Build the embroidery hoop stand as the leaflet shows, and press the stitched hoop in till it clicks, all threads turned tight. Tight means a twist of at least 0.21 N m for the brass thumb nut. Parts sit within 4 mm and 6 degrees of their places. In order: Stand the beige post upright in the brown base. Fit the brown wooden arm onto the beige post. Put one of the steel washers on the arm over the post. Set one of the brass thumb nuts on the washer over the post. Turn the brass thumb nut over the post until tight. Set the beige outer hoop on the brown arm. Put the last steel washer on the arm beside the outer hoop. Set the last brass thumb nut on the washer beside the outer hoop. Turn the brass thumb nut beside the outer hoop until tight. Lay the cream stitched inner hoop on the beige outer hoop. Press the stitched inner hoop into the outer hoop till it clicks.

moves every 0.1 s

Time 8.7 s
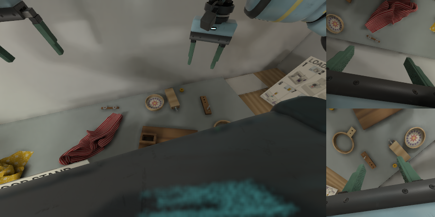C557 R534562333496599490406500533069e605523308 L415542319501600500404501473110e381521258 E484557

R494518503497518502500
R495518503497519502500
R495518504497519502500
R494518504497518502500
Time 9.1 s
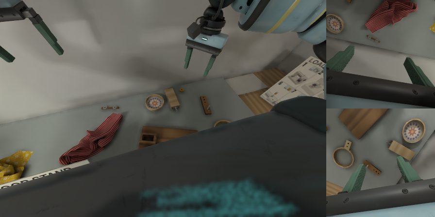C557 R531570335490599487419500558069e606527309 L415542319501600500404501473110e381521258 E484557

R494517504498518502500
R494517504498519502500
R494518504498519502500
R494518504498518503500
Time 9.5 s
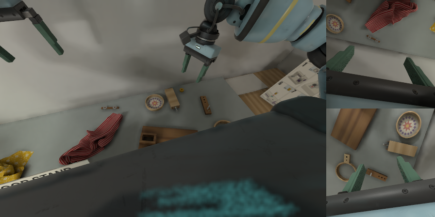C557 R529578337484598487438500579069e606530309 L415542319501600500404501473110e381521258 E484557

R494518504498518503500
R495518504499519503500
R494518504499519503500
R494518505499519503500
